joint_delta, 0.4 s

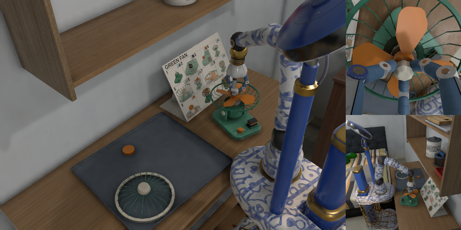R joints 42 15 30 108 -8 59 166, 450 -113 184, -1 1 -100, -99 -10 1, 24, tips 0 -20 145, 17 10 146, -17 11 146. Torso joints 525. Base. Camera -499 849 1190, 64 -41 -65, -58 -82 -4

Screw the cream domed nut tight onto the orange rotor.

R513501515498495503384504t500498500i502501500m498502500 B500500500
